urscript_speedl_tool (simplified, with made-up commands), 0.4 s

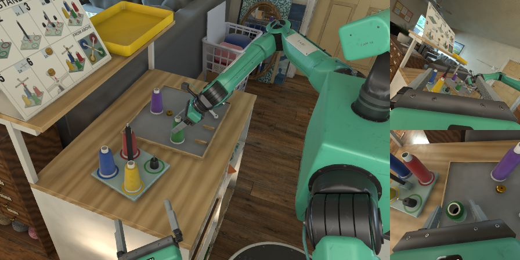R -20 777 962, -64 77 6, 10 0 100, 68. L -75 616 427, -31 -20 93, 90 -36 23, 110. Base. Camera 865, 4 64 77, 100 -7 0

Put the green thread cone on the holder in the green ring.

right: speedl(in_tool([-0.002, 0.001, 0.002, 0.00, 0.00, 0.00]), a=5)
right: rq_move(159)
left: speedl(in_tool([0.000, 0.000, 0.000, 0.00, 0.00, 0.00]), a=5)
left: rq_move(0)
set_base([0.000, 0.000, 0.000])
